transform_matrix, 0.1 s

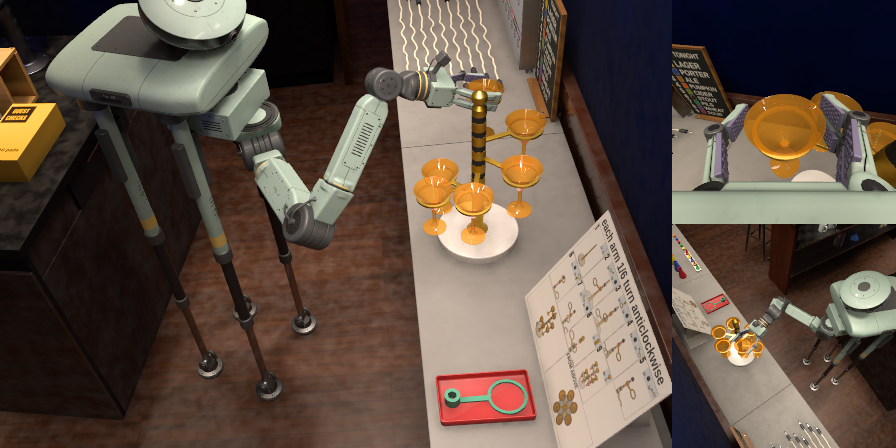R 797 105 1217, 79 54 -31, 56 -83 0, 87. Base. Camera 1136 -1261 2209, -36 62 -70, 91 39 -12
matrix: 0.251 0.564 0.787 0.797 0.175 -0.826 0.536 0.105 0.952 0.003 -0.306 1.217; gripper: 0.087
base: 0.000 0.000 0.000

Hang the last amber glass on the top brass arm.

matrix: 0.258 0.564 0.784 0.797 0.172 -0.826 0.537 0.106 0.951 -0.004 -0.311 1.216; gripper: 0.104
